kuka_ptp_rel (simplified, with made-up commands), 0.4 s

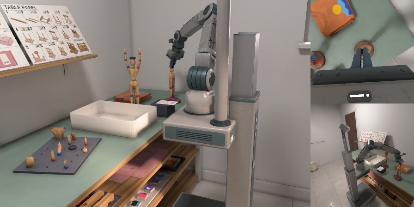R joints -85 -37 -128 95 -28 38 -7, 414 -496 250, 38 -21 -90, -50 -87 -1, 4. Torso joints 481. Base. Camera -361 1367 564, 42 -86 -27, -90 -43 -3

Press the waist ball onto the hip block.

PTP_REL {A1 -0.91, A2 -1.29, A3 -1.29, A4 0.77, A5 -1.37, A6 -1.91, A7 0.84}
GRIP(0.4)
